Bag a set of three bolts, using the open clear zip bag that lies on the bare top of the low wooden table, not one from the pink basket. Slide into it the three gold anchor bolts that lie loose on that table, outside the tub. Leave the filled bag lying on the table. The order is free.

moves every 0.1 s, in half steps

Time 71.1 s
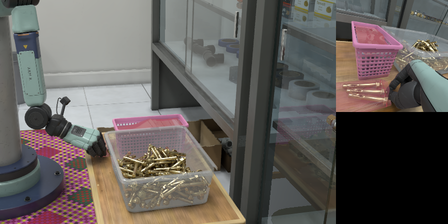C521 R451671612542586531587472459000t512543623i517551625m507544566r490542559l478541553e394543614

Rm500501498r500501498l500501498
R500500498m500501498r500501498
R501496490t505518493i504479490
R502490484
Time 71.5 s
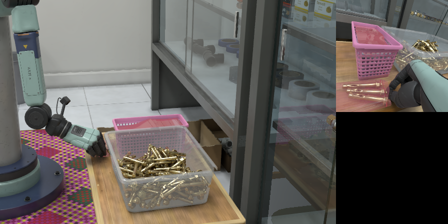C521 R451671612542586531587472459000t511543623i517551625m507545563r490543557l478542551e394543614

R502480482498502502500m500500499r500500499
R503470490495504507500
R503470506486510516500
R505474520477516525500
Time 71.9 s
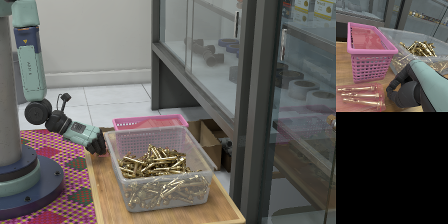C521 R451668609540588527587474458000t511544623i517550625m507545563r490543556l478542551e396537612

R506482531470522534500t505514495i502485494m500501499r500501499l500500499
R507488537467524539500t504505498i501495498m500501498r500501498l500501498
R505494540473520536500t504502499i500497499m500500501r499500500l501500500
R501500538479514527500i497495498m500499503r500499502l501499502
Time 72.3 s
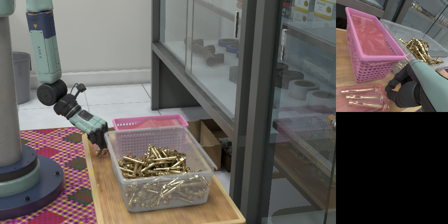C521 R452665614524597508585483451000t512543623i519551626m507546561r490543555l478543550e406526616

R497502525488508516500t503509497i500487495m500499505r500498504l501498504
Rt504517494i503480491m500499503r500499502l501499502
Rt504519493i503479490m499500500l501500500
R500500502t505515495i503486494m500500497r500501498l500501498
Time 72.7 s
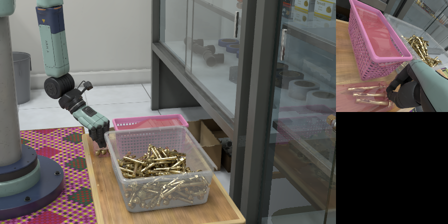C521 R451666617517598502585486449000t510543623i517549625m507544566r490542558l479541553e412524620

Rt505505498i502496498
Rt504502499i501499500
R500502500t504502499m500500502r500500501l501499501
R500508498t503502499i501498499m500500503r500499502l501499502
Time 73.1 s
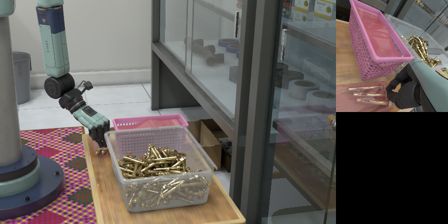C521 R451666617517598502585486449000t511542623i518551626m507544563r490543556l478542551e412524621

R500512498m500500504r500499503l501499503
R500514498
R499512494t502502499i500501500m500499503r500500502l500499502
R498508488t503511497i501491496
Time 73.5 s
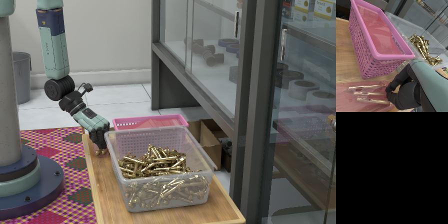C521 R451668617517598502585486449000t512541623i519549625m507544567r490542560l479540554e411526621

R497506480t504516494i502485493m500500499r500500499l500500499
R497504476t504518494i502483492m500500497r500501498
R497504476t505519493i502484492r500501497l501501498
R497502476t507516495i503486494m500500497l500501498
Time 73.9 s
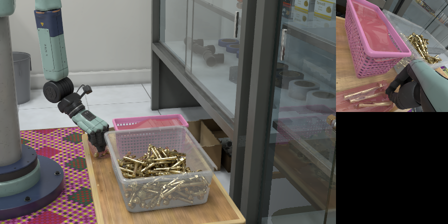C521 R451668613517598502585486449000t508543623i518546624m507544566r490542558l479540553e410527620

R497500478t507510497i502492496r499501498l500501498
R497500476t507507499i501494498m500501498
R497500480
R498500486i500493497m500501499r500500499
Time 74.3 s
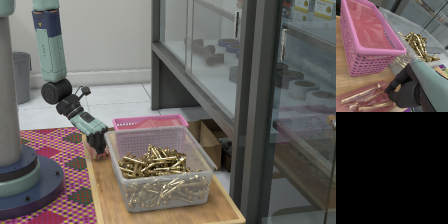C521 R450668609517598502585486449000t509543623i518548625m507544563r490543557l478541551e409527618

hold
hold
hold
R500494500
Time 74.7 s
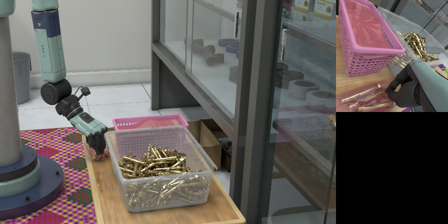C521 R450668609517598502585486449000t509543624i518548624m507545563r490543556l478541551e408527618

R500488500
R500482500
R496476499t507509497i501491496
R481464494t507511497i502489496
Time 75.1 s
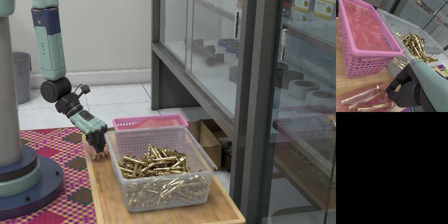C521 R450666609517598502585486449000t509543624i517547624m507545563r490543556l478541551e409524618

R463452493t507512496i502489495
R445438493t507503499i500498499m500499502r500499502l500500501
R433426499t505487501i497512501m500499506r500499504l501498505
R427416516t505478502i497523502m500499510r500497507
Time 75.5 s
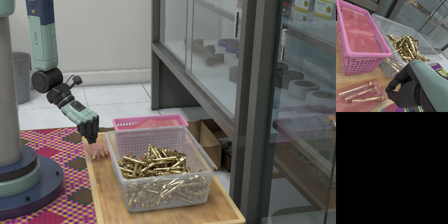C521 R442657608517598502585486449000t510542623i518549625m507544565r490542558l478541553e407515614

R426410534t505478502i497524501m500500509r500498508l501498507
R424408549t502484500i498518500r500499505
R426410552r500500502l500500503e488424487
R447434541r500500501e489446491
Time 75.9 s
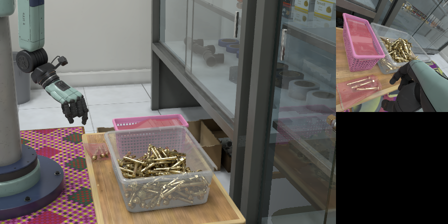C521 R430642614518598502585486449024t515520625i516573625m507544574r490540565l479539559e406502611

Rt500499500r500500501
R491490509
hold
hold
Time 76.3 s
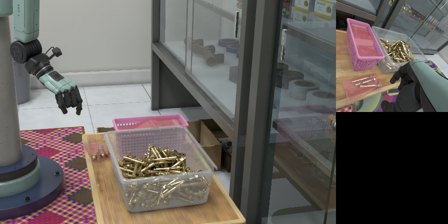C521 R426637617517598502585486449025t515519624i515574625m507544574r490540566l478539560e404498610

hold
hold
hold
hold
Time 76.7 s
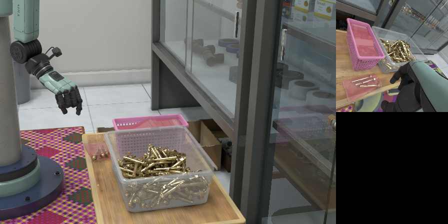C521 R426637617517598502585486449025t515519624i515574625m507544574r490540566l478539560e404498610

hold
hold
hold
hold
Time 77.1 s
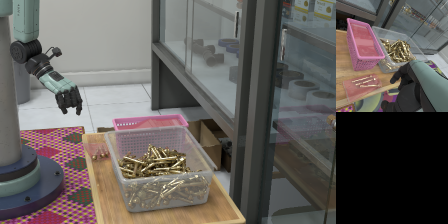C521 R426637617517598502585486449025t515519624i515574625m507544574r490540566l478539560e404498610

done
